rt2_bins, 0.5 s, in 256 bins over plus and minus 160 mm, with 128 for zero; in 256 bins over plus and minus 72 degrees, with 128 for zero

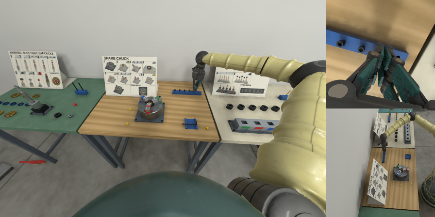R 776 -461 924, 0 0 -100, -32 -95 0, 3. Base. Head -15 45. Camera 129 -22 1425, 68 -18 -71, -26 -97 0

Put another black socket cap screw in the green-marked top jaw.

0 114 172 167 128 128 137 255 128 128 128 128 128
